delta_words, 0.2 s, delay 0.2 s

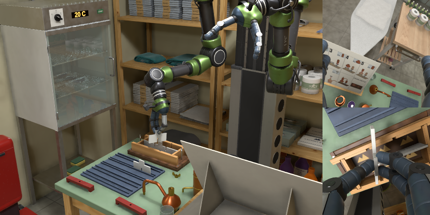R -27 692 1518, -12 99 -7, -58 -2 81, 0, tips 0 -9 145, 12 8 146, -12 7 147. L 200 216 1059, -47 59 -66, -88 -28 38, 126, tips 0 75 145, 12 -74 147, -12 -74 147. Base. Camera 1626, -1 36 93, 100 2 0

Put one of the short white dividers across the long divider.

R right 33 down 26 away 16 tipaway 11 ccw 17 tipright 6t500515493i500490496m500488495 L right 0i500500500m500500500 B500500500
